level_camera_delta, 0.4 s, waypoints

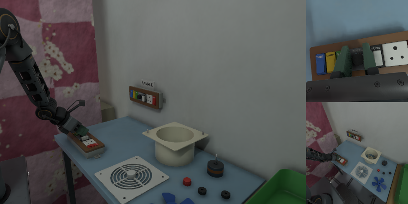R -320 375 859, 55 71 45, 64 0 -77, 23. Base. Camera 1242, 0 27 96, 100 1 0

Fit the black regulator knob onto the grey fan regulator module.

R500505501498499501477 B500500500
